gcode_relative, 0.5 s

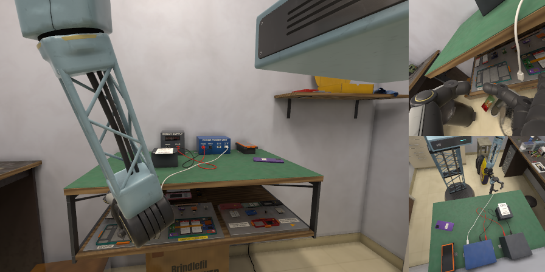R 526 432 772, 92 13 -38, -14 -79 -60, 23, tips 0 -24 158, 30 125 157, 0 22 160, -30 125 157. Camera -81 423 1076, 92 -38 -12, -38 -92 1

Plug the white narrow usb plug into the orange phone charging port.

G91 G1 X-0.1 Y-0.2 Z-52.7 A0.0 B0.0 C0.0 S23.0
